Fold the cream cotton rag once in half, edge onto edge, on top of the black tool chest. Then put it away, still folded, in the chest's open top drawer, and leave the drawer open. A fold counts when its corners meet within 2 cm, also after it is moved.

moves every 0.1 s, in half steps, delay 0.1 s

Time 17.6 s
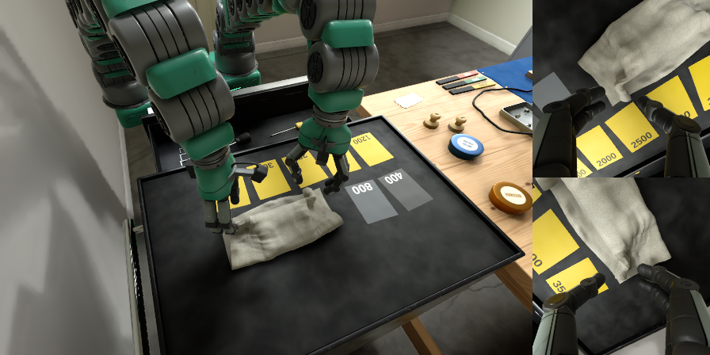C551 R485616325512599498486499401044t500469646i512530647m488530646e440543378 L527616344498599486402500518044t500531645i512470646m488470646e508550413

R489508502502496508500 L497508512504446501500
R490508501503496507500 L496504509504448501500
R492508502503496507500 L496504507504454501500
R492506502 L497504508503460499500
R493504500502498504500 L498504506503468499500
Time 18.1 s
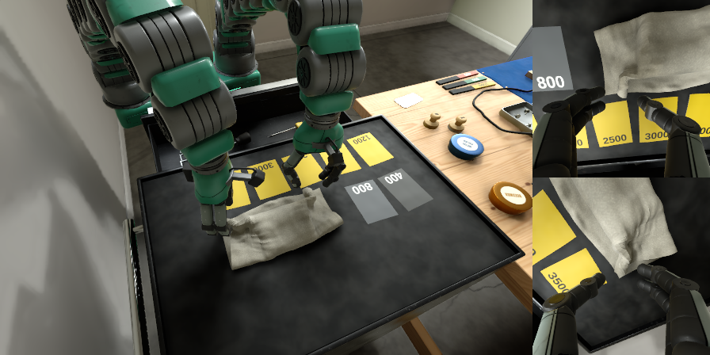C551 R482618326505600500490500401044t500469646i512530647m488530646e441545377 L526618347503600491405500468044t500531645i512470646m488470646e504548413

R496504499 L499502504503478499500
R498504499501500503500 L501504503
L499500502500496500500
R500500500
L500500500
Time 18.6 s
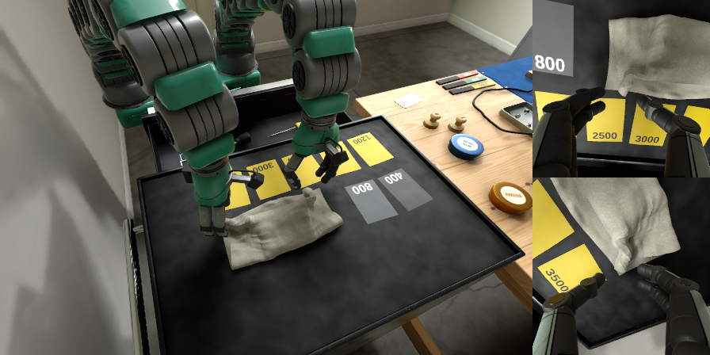C551 R481619326503600500490501400044t500469646i512530647m488530646e442546376 L526619348504600492409500458044t500531645i512470646m488470646e503548413

hold
R500500500500508500500 L500502500
R502502501500518500500
R502504501500530500500 L500504500
R502506501500540500500 L500508500
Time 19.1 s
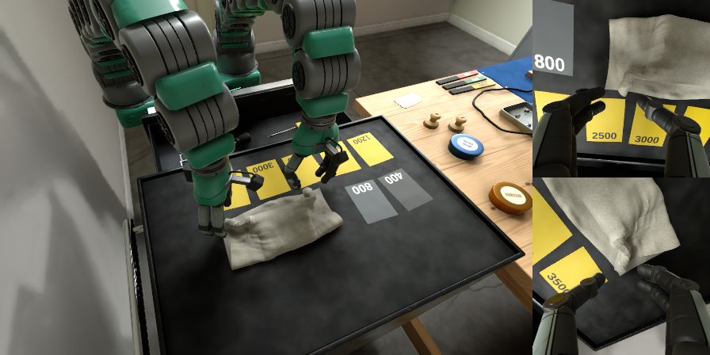C551 R481619326503600500474501403044t500469646i512530647m488530646e442546377 L526619348504600492409500458044t500531645i512470646m488470646e503548413

R503510502500546500500 L500512500
R503516502500550500500 L498514499
R501520503500544500500 L498520499
R501522503500534500500 L500522500
R502520501500522500500 L500520500
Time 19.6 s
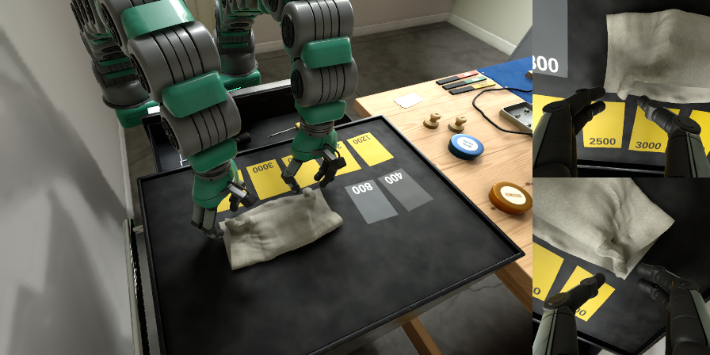C551 R482624326503600499440501420044t500469646i512530647m488530646e443546378 L525624348504600492409500458044t500531645i512470646m488470646e504550413

R500514500 L500514500
hold
L500502500
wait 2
R500500500500502500500t500503500i500497500m500498500 Lt500498500i500502500m500503500
Rt500505500i500495500m500496500 Lt500496500i500504500m500505500
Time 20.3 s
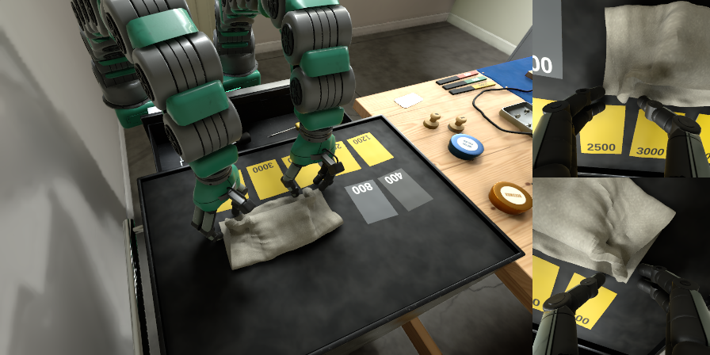C551 R482626326503600499438501421044t500469646i512530647m488530646e443547378 L525626348504600492409500458044t500531645i512470646m488470646e504550413

Rt500505500i500495500m500496500 Lt500495500
Rt500505500i500495500m500496500 Lt500496500i500504500m500505500
Rt500505500i500495500m500496500 Lt500496500i500504500m500505500
Rt500505500i500495500m500496500 Lt500496500
Rt500505500i500495500m500496500 Lt500496500i500504500m500505500
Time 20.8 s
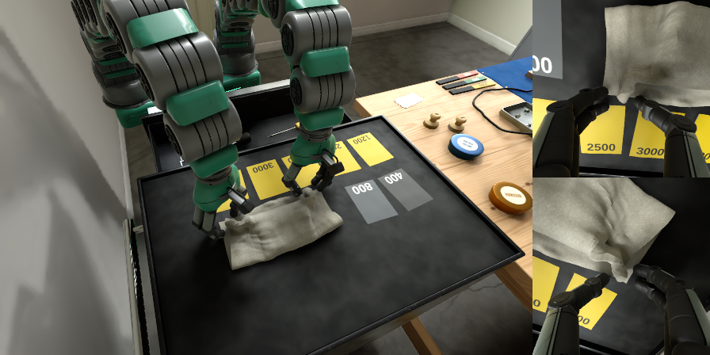C551 R482626326503600499438501422030t500477646i512523647m488525646e443546378 L525626348504600492409500458032t500525645i512476646m488477646e504550413

Rt500505500i500495500m500496500 Lt500496500i500504500m500505500
Rt500505500i500495500m500496500 Lt500496500
Rt500505500i500495500m500496500 Lt500496500i500504500m500505500
Rt500505500i500495500m500496500 Lt500496500i500504500m500505500
Rt500505500i500495500m500496501 Lt500496500
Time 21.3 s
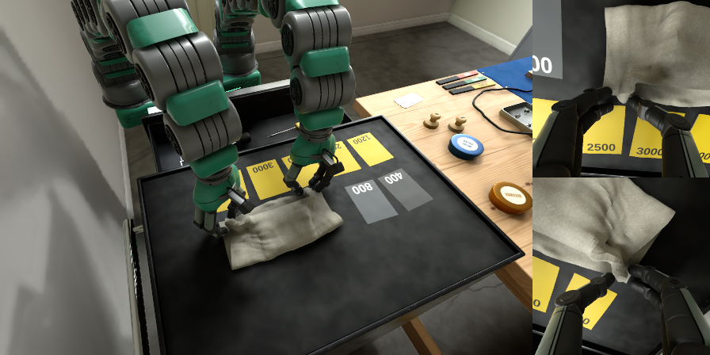C551 R482626326503600499438501422015t500485646i512515647m488518646e443546378 L525626348504600492409500458019t500519645i512481646m488484646e504550413

Rt500505500i500495500m500496501 Lt500496500i500504500m500505500
Rt500505500i500495500m500495500 Lt500496500m500505500
Rt500505500i500495500m500494500 Lt500496500i500504500m500505500
Rt500505500i500494500m500494500 Lt500496500i500504500m500505500
Rt500505500i500494500m500495500 Lt500496500m500505500
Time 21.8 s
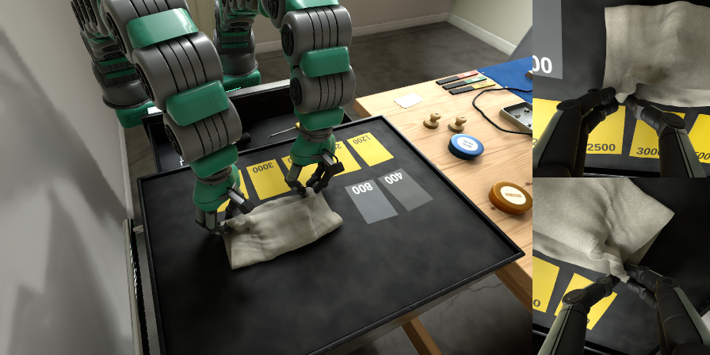C551 R482626326503600499438501422000t500492646i512508647m488512647e443546378 L525626348504600492409500458007t500513645i512486646m488491647e504550413

Rt500505500i500494500m500494500 Lt500496500i500504500m500505500
Rt500505500i500494500m500494500 Lt500496500i500504500m500505500
Ri500494499m500494500 Lt500496500m500505500
Rm500494499 Lt500496500i500504500m500505500
Rt500508496i500492496m500495498 Lt500496501i500504501
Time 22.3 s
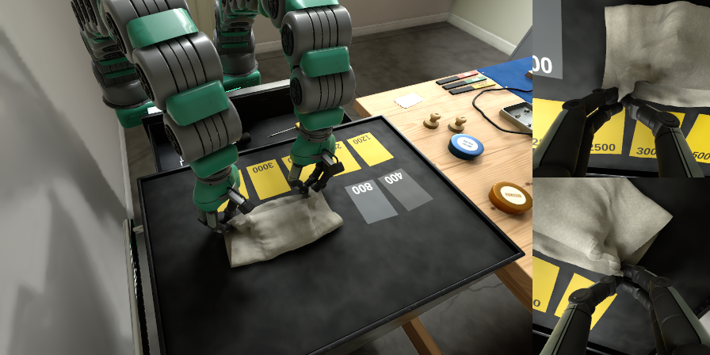C551 R482626326503600499438501422000t500494647i512506649m488504647e443546378 L525626348504600492409500458000t500507645i512491646m488497647e504550413

Rt500517492i500484493m500489495 Lt500495500i500504500
Rt500524486i500478489m500484491 Lt500494500i500505500
Rt500526484i500477487m500483490 Li500506499
Rt500524485i500477488 Li500507499
Lt500492496i500506497m500506497
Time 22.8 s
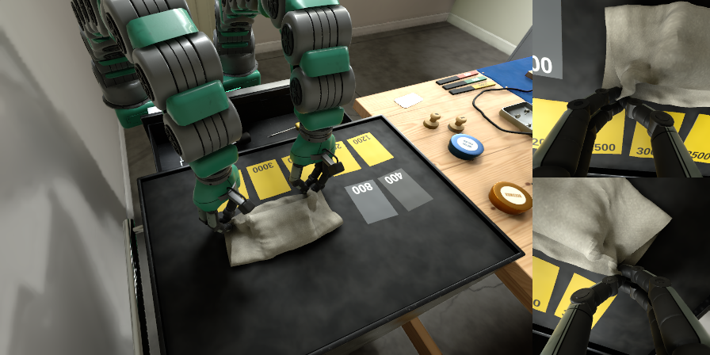C551 R482626326503600499438501422000t500499645i512503648m488501646e443546378 L525626348504600492409500458000t500506648i512493648m488497648e504550413

Lt500483491i500513494m500513494
Lt500475485i500519490m500519490
Lt500474484i500521489m500520489
hold
Li500521489
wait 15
R500498500 L500498500
R500496500 L500496500
R500494500 L500494500
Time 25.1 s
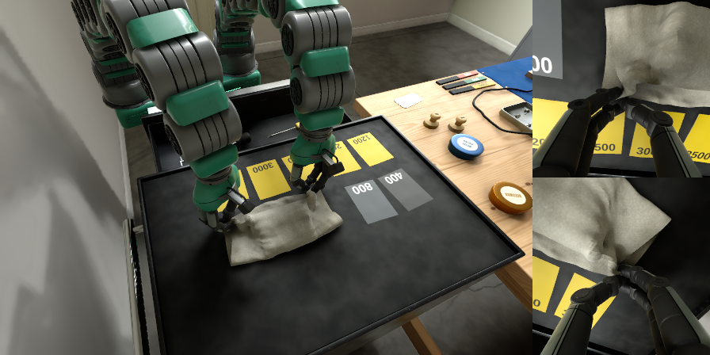C551 R482625326503600499438501422000t500499645i512503648m488501646e443546378 L525625348504600492409500458000t500503646i512493648m488500647e504550413

R500494500 L500494500
hold
L500498500
hold
hold
R497500501500498500500 L503500502500506500500
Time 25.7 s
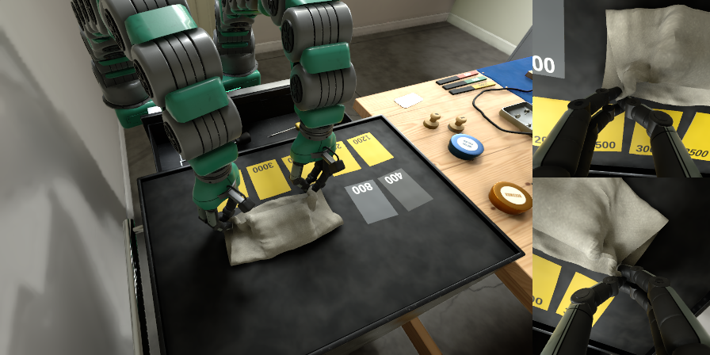C551 R482624326503600499438501422000t500499645i512503648m488501646e443546378 L525624347504600492409500458000t500503646i512493648m488500647e504550413

R494500501500494500500 L508500503500510500500
R492500504500492500500 L513500506500514500500
R488500507500492500500 L514500507500518500500
R487502508500492500500 L514502507500520500500
R488502507500492500500 L513504506500520500500
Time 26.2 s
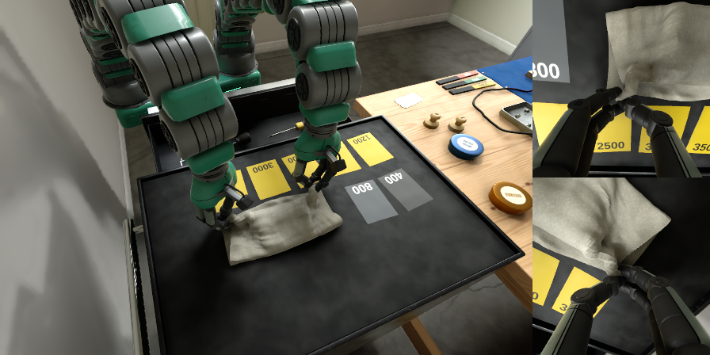C551 R480624327503600499442501418000t500499645i512503648m488501646e442544379 L528624349503600492405500470000t500503646i512493648m488500647e506549414

R492502504500492500500 L511504505500516500500
R494502501 L509504504500510500500
R497502501500498500500 L505502503500506500500
hold
hold
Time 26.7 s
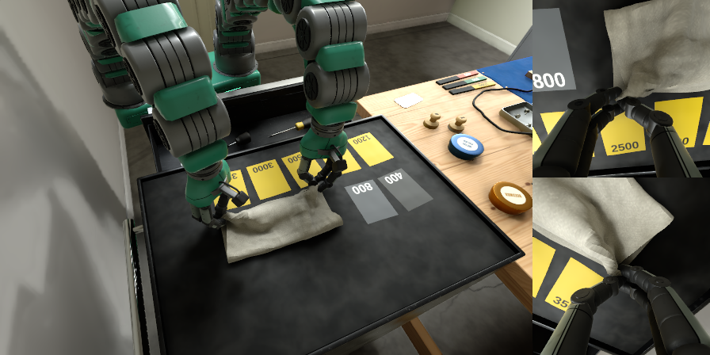C551 R478625328503600499446501416000t500499645i512503648m488501646e441543380 L530625350502600491402500480000t500503646i512493648m488500647e508549415

hold
R498502499500494500500 L504502501500508500500
R497502498500486500500 L509502501500518500500
R495500497500484500500 L509500501500524500500
R494500498500484500500 L509500501500522500500
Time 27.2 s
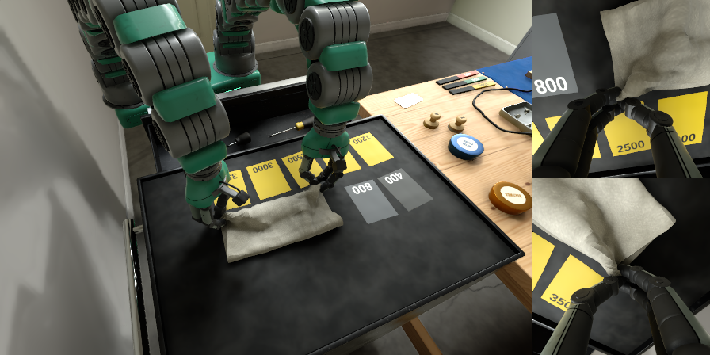C551 R477625328504600499453501412000t500499645i512502648m488501646e440543380 L531625350501600491400500491000t500503646i512493647m488500647e509549415

Ri500480489m500485492 L507500500500514500500
R497500498
hold
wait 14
R500500500t500520487i500483490m500486492 L502500501t500477486i500519490m500516491
Rt500506494i500496496m500499497 L500500500t500491493i500507495m500502496
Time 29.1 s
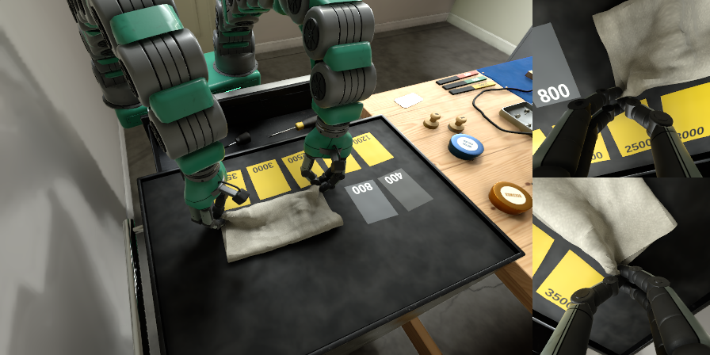C551 R477625328504600500457501410000t500499645i512502647m488501646e440543379 L532625350500600491400500498000t500503646i512493647m488500647e510550415

R500500500t500485500i500514500m500512500 Lt500512499i500488499m500486500
Rt500472501i500527500m500526501 Lt500524500i500479500m500473501
Rt500471502i500529501 Lt500525500i500475500m500477501
Rt500477501i500522500m500519502 L500498500t500520500i500484500m500480500
Rt500491500i500510500 Lt500509500
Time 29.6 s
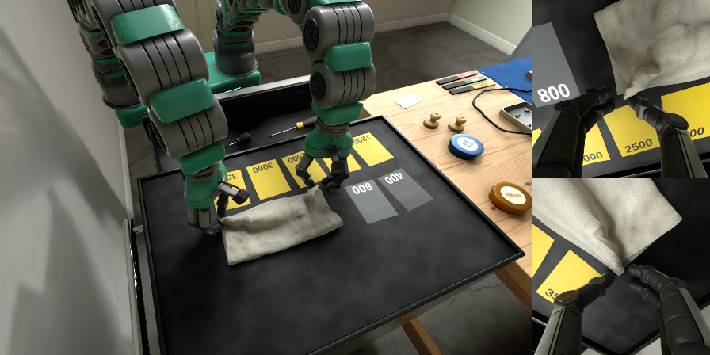C551 R477625328504600499457501410039t500471645i512527647m488526647e440543380 L532625350500600491400500498037t500528645i512472647m488476647e510549415

R500498500t500498500i500503500m500504500 L500498500
R502490501498498499500 L498490499500504500500
R503482499498494499500 L499482497500510500500
R507476497498490496500 L497476493497520501500
R512474496497488493500 L495474489496528499500
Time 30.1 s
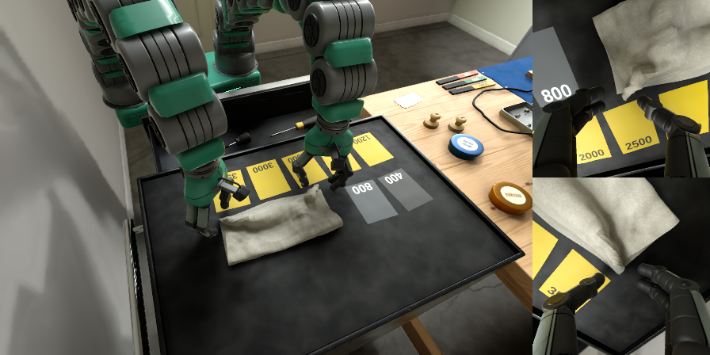C551 R478623328504600499459501409045t500469646i512531647m488530647e440542380 L532623349500600491400500503044t500531645i512470646m488470646e510549415

R519476493496486492500 L493476486496536499500
R522480493496484492500 L491480482494542501500
R524486492496482492500 L488484478494544501500
R524490492496482492500 L488486478494542501500
R522492493497484493500 L491494482496536502500
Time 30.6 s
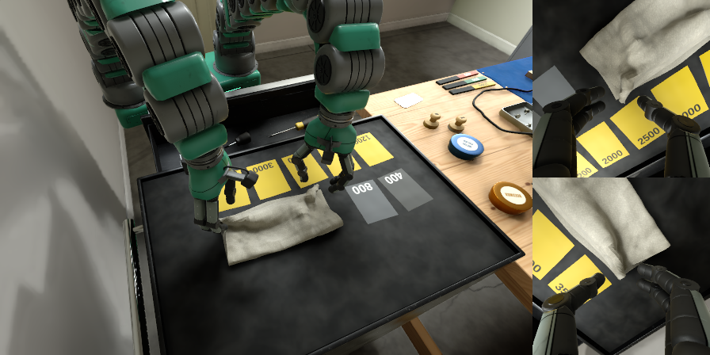C551 R484617326512599496475499403045t500469646i512530647m488530647e439541380 L529617344495599487409501541044t500531645i512470646m488470646e512551413

R518494495496486495500 L492496483494532501500
R515496496496490495500 L493498488497524501500
R511496498498494496500 L496498492497516501500
L499498494497508501500
R501500498500498500500
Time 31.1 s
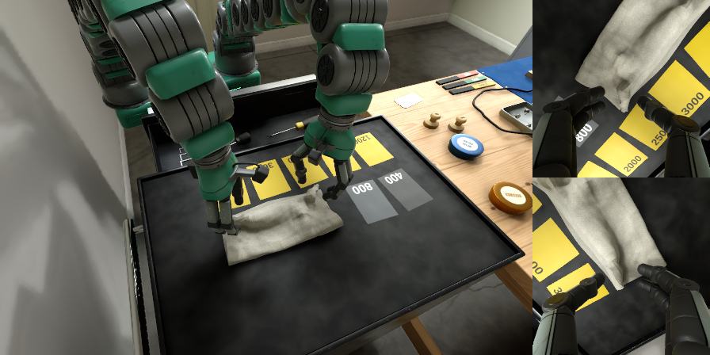C551 R487616325516599495482498402045t500469646i512530647m488530647e440541380 L527616341492598485419502558044t500531645i512470646m488470646e513555411

L500500500
R500500500
R500500500 L500502500
R501506498498500499500 L499508497
R502516494 L500516493498500499500
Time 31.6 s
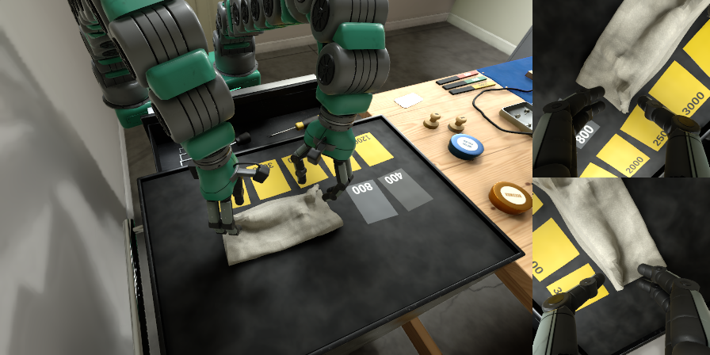C551 R488616324516598495483497401045t500469646i512530647m488530647e440542379 L527617341492598485419502558044t500531645i512470646m488470646e513556411

R503526492497500501500 L499526490498500496500
R503534492497500501500 L499534490
R502534494 L498534492
R501532496 L499530494
R501522498 L499522497500500500500
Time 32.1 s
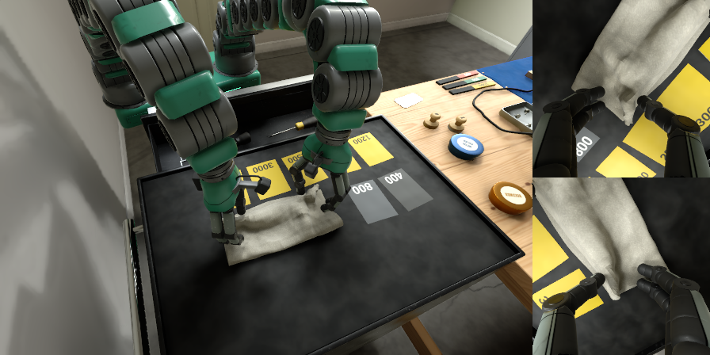C551 R488624323516598493483496402045t500469646i512530647m488530647e441545378 L527624339493598484419504558044t500531645i512470646m488470646e512557410

R501514498 L499514497
R500506500502500501500 L500506500500500500500
L500506500
hold
Lm500500501
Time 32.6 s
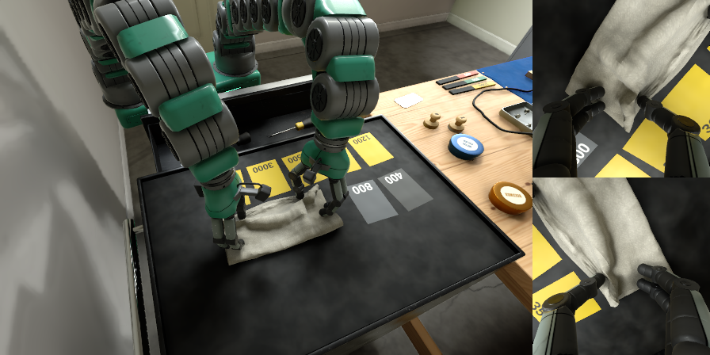C551 R488626323516599494483497401044t500469645i512530647m488530646e441546378 L527626339493598484419504558044t500531645i512470646m488470646e512558409

Rt500503500i500497500m500498500 Lt500497500i500502500m500502501
R501506498t500505500i500495500m500495500 L499506497t500495500i500505500m500504500
R504506498i500495500 L499508497502500501500m500505500
Rt500505500i500495500 L498508496t500495500i500505500
R503506499503500499500t500505500i500495500m500496500 L498508496501500503500t500495500i500504500m500504500
R503506499504500498500t500505500i500495500m500496501 L498508496t500495500i500504500m500504500
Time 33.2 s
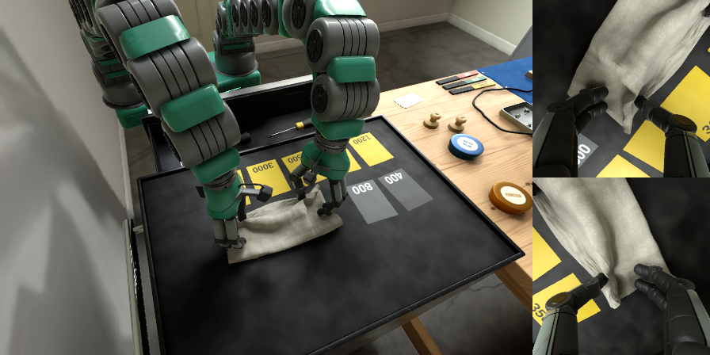C551 R489626322516599495483497401032t500475645i512523647m488525646e442547377 L527626338492598484419503558032t500525645i512476646m488475646e513560408

R503506499t500505500i500495500 L499508497502500504500t500495500i500504500m500504501
R504506498503500499500t500505500i500495500m500496501 L497508498t500495500i500504500
R506506499t500505500i500495500m500496500 L497506498t500495500i500504500m500503501
Rt500505500i500495500m500496500 L498508496t500495500i500504500m500498501
R504506501500500500500t500505500i500495500m500496500 L498508496t500495500i500504500
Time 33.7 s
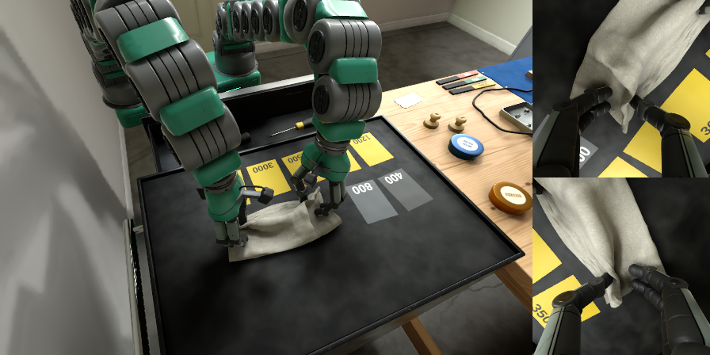C551 R490626322516599496483498401019t500482645i512516647m488520646e442548376 L527626337492598485419502558020t500518645i512482646m488479645e513563407

R506506499t500505500i500495500 L496508495500500500500t500495500i500504500
R506506499497500501500t500505500i500495500m500497501 L496506495499502497500t500495500i500504500
R506506499t500505500i500495500m500497501 Lt500495500i500504500
R506506499497500501500t500505500i500495500m500497501 L498506496498500499500t500496500i500504500
Rt500505500i500495500m500497501 Lt500496500i500504500
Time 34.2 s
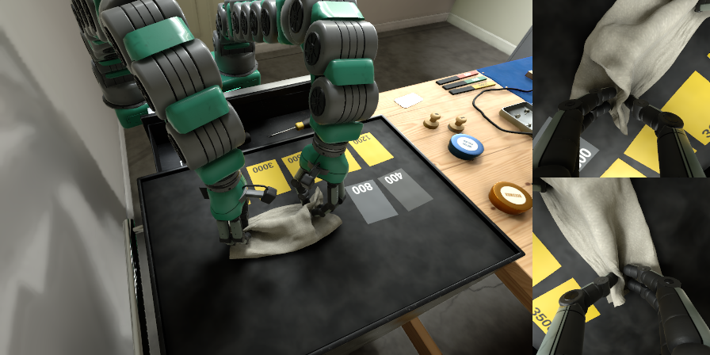C551 R491626321516599493483496402007t500488646i512510647m488515646e443548377 L526626336493599484419504558012t500511645i512487646m488478646e512562407

Rt500505500i500494500m500496501 L498506496t500496500i500504500
Rt500505500i500494500m500496501 Lt500496500i500505500
Rt500506500i500494500m500496501 Lt500496500i500505500
Rt500506499i500494499m500495500 Lt500496500i500505500
Rt500502499m500495500 Lt500495500i500505500
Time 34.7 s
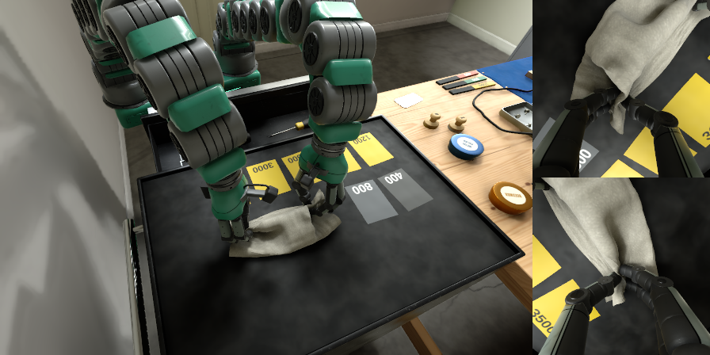C551 R491626321516598493483496402000t500492647i512505648m488510647e443548377 L526626336493598484419504558005t500507646i512492647m488477646e512562407

R500506500m500494500 L500504500t500495500i500506500
R500500500i500496499 L500500500t500500499i500507499
R500494500m500494500 L501492498498500499500t500495498i500506498m500502500
R500486500i500497499m500493500 L501484498497500498500t500486493i500513494m500510498
R500478500t500508497i500493497m500495498 L500476500t500477488i500518490m500517495
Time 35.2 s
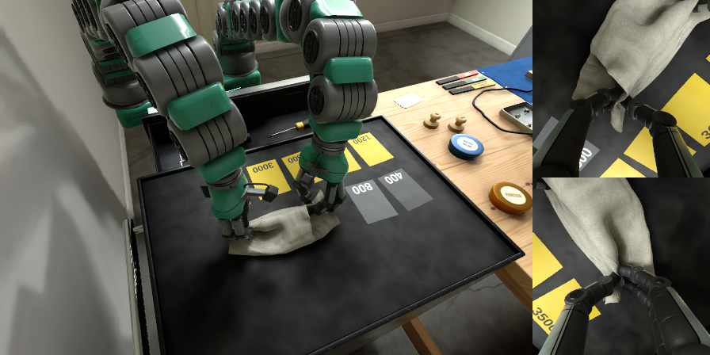C551 R491624322516599493483496402000t500491647i512504648m488505648e443548377 L526624336494598483419505558003t500506646i512493648m488479646e512561407

R501474498t500517492i500486493m500489494 L499476502498500499500t500475485i500521488m500517494
R500478500t500525486i500480489m500483489 L500480500497500498500
R499486502t500526485i500478488m500482489 L500484500i500523488m500508497
R500494500
hold
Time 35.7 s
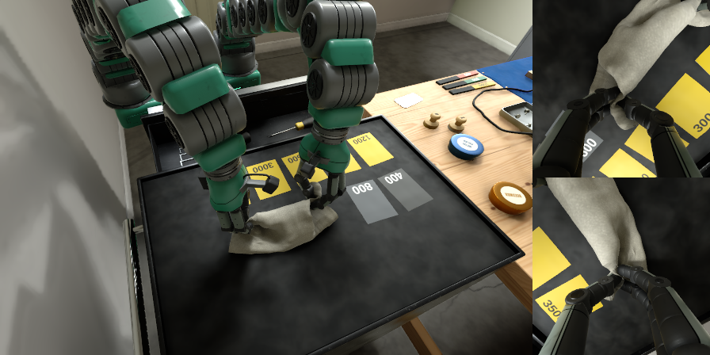C551 R491619321516598493483496402000t500492646i512503648m488503647e443546377 L526619336495598481419507558000t500503645i512492648m488488643e511558409

R498500499 L500500500
hold
hold
hold
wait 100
R499486504 L501484503498500499500
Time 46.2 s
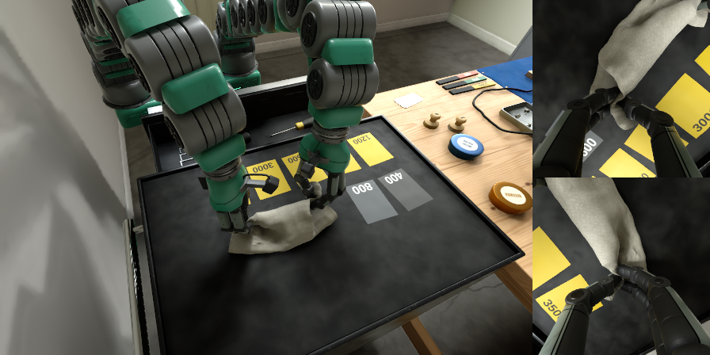C551 R491619321516598493483496402000t500492646i512503648m488503647e443546377 L526619336495598481419507558000t500503645i512492648m488488643e511558409

R499468509 L500466507496500499500
R499448516 L498450518496500499500
R498438528 L499440531497502498500
R499436548 L501436549
R501440566500502500500 L501440566
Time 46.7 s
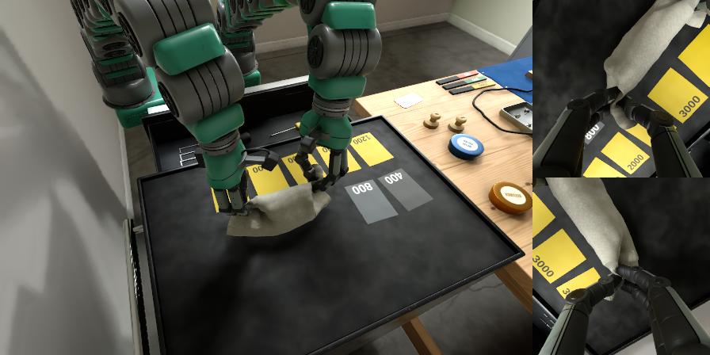C551 R491606328516598493483496402000t500492646i512503648m488503647e441538383 L526606342496597478420510559000t500503645i512492648m488488643e509544417

R503456582 L502454579502502501500
R502472590502502501500 L504472587503502502500
R504486594502502501500 L506486591506502502500
R504490594500502500500 L506492591506502502500
R504498594 L506496591506502502500
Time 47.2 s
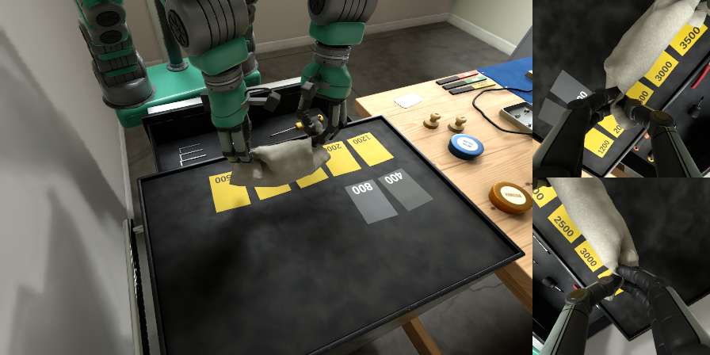C551 R492599354516598492480496402000t500492646i512503648m488503647e440522405 L527599368495598481421507560000t500503645i512492648m488488643e509525438

R504500594502502501500 L505502593506502502500
R500506597502502501500e505476585 L502506593506502502500
R501508595e504480587 L500508594
R498514593 L501512592503500502500
R498520595502500501500 L501518592e509480576
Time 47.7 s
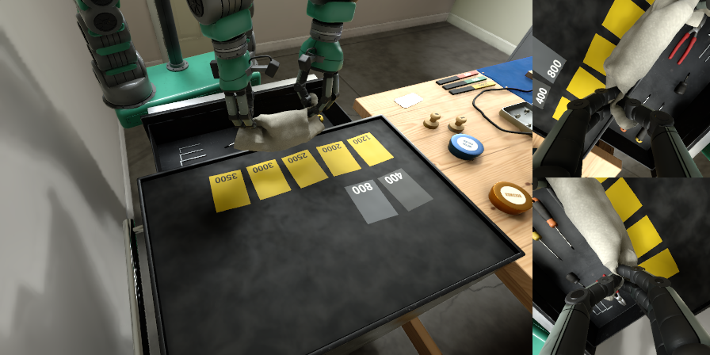C551 R492601378516598492479496402000t500492646i512503648m488503647e440515428 L527601391493598483421505561000t500503645i512492648m488488643e509515459

R500528589 L498532588e510488572
R497544583 L497542580
R499564567 L499562567
R499576548 L499576548
R499586526 L499588526
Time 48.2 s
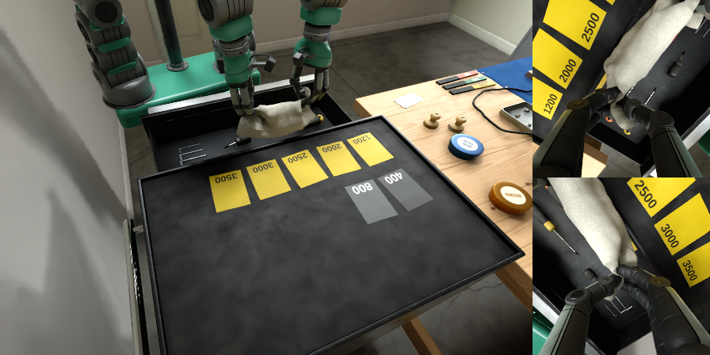C551 R491617398515599492479496402000t500492646i512503648m488503647e441518443 L527618411493598484421504561000t500503645i512492648m488488643e512516473

R501592510 L502594511
R501596503 L501596503
R501594503 L501592503
R493592510 L495590511
R492590516 L494586516
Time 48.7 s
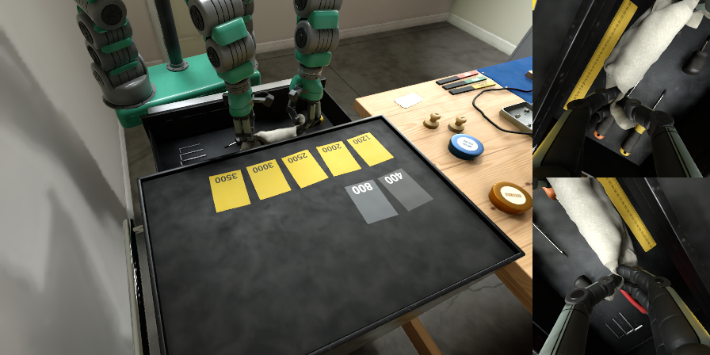C551 R491643400515599493480496402000t500492646i512503648m488503647e448529438 L526643413493599485421504561000t500503645i512492648m488488643e517528466

R493576522 L492576523
R490560525 L491562528
R494540520 L495542518
R494528516 L494528516
R496516507 L497514508
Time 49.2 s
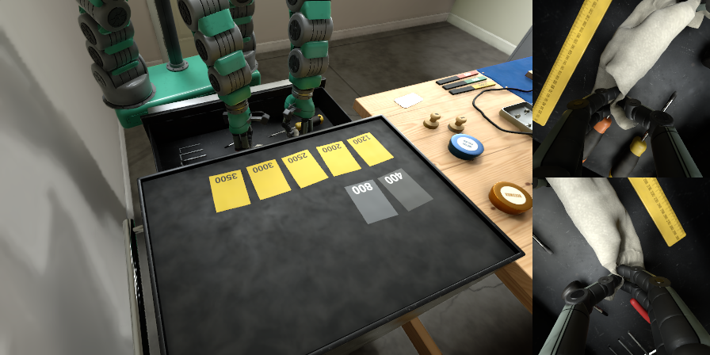C551 R489656405516598493479496402000t500492646i512503648m488503647e452536437 L524656418493599485421504561000t500503645i512492648m488488643e519535464

hold
R499500502
hold
Ri500480489m500483491 Lt500478487i500523489
Rt500514492i500490494m500493495 Lt500489492i500513493m500501499
R500500500t500493498i500511499m500512500 Lt500511499i500493498m500491502
Rt500480499i500525499m500525500 Lt500522501i500483499m500483503
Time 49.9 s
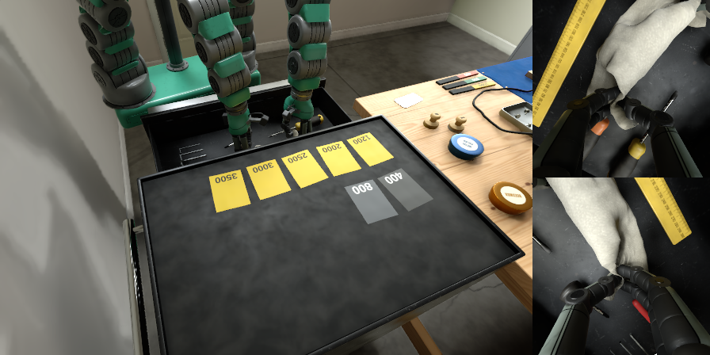C551 R489656405516599493479496402000t500493646i512503647m488504646e452537437 L525656418493599484421504561000t500503645i512492647m488487644e519536464

Rt500477501i500526500m500525501 Lt500524502i500480500m500483503
Rt500481501i500520500m500519500 Lt500522501i500481500
Rt500491500m500508500 Lt500511500i500490500
Ri500503500 Lm500499500
Li500499500
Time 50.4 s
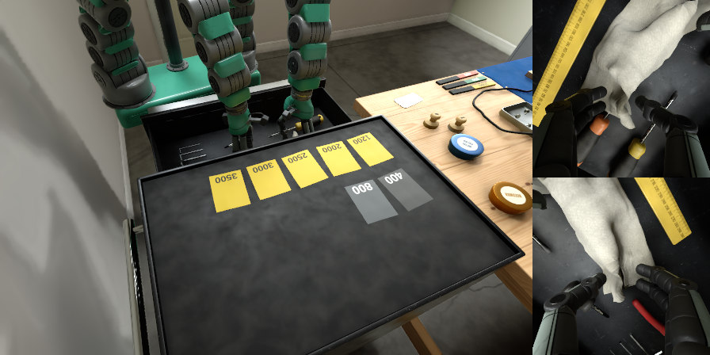C551 R489656405516599493479496402044t500469645i512530646m488530647e452537437 L525656418493599484421504561043t500531645i512470647m488470647e519536464

hold
hold
hold
L500498500
R500498500
hold
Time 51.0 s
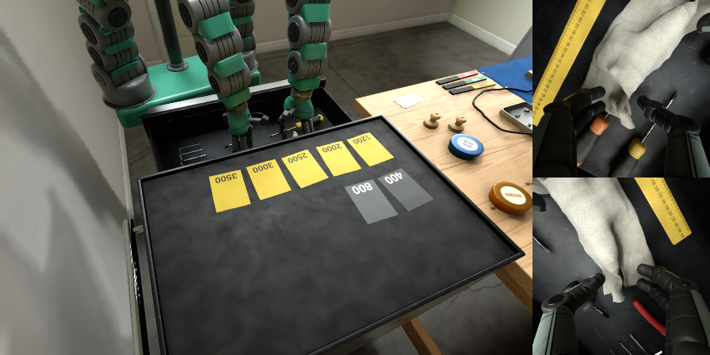C551 R489656405516599493480496402044t500469645i512530647m488530647e452537437 L525656418493599484421504561044t500531645i512470647m488470647e519536464

hold
R500498500 L500498500
R500492500 L500492500
R500484500 L500484500
R499472502 L499472502
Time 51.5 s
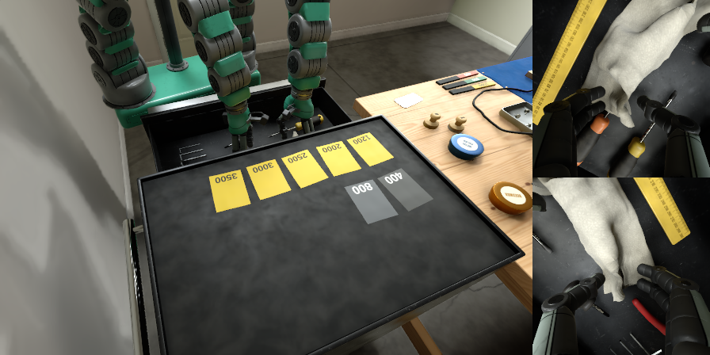C551 R489655405515599493480496402044t500469645i512530647m488530647e451535438 L525655418493599484421504561044t500531645i512470647m488470647e519534465

R499460504 L497462505
R499454509 L496454509
R497452512 L497454512
R495462511 L497462512
R497474508 L496474509
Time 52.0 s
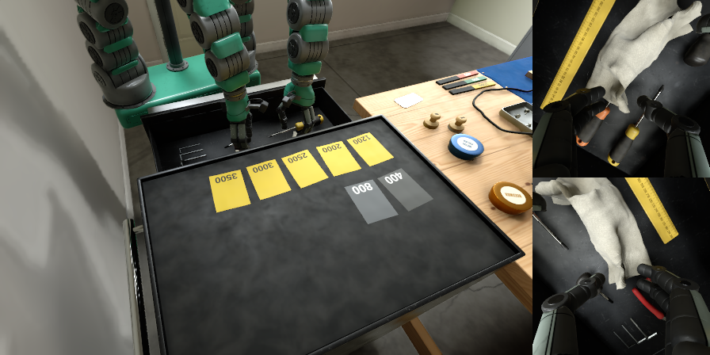C551 R488644407516598492479496402044t500469645i512530647m488530647e447529444 L524644420493599484421504561044t500531645i512470647m488470647e515527471

R499486504 L497488505
L499496502
hold
hold
R499502502502506501500t500502500i500497500m500497500 L499504502502494501500t500497500i500503500m500503500
